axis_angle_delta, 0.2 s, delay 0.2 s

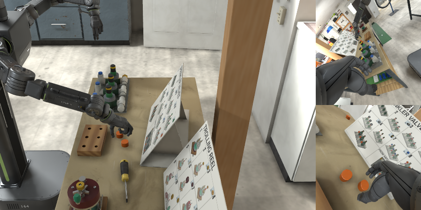R 623 -435 55, -1 1 -100, 97 25 -1, 51, tips 12 7 105, 20 70 105, 5 71 106, -8 34 56, -18 33 50. L 443 280 203, 1 0 -100, -26 97 0, 31, tips 13 -17 105, 20 -61 105, 6 -61 105, -9 -34 55, -18 -32 50. Base. Camera 745 -1588 995, 3 82 -56, 100 -3 1

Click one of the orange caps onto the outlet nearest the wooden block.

right position: 1.9 -0.9 -0.9; rotation: -0.09 -0.06 -0.99 9.0; gripper: 5.1; thumb: 0.0 0.0 0.0; index: 0.0 0.0 0.0; ring: 0.0 0.0 0.0; little: 0.0 0.0 0.0
left position: 0.0 0.0 0.0; rotation: -0.89 0.44 -0.15 0.1; thumb: 0.0 0.0 0.0; index: 0.0 0.1 0.0; middle: 0.0 0.0 0.0; ring: 0.0 0.0 -0.1; little: 0.0 0.0 0.0
base: 0.0 0.0 0.0
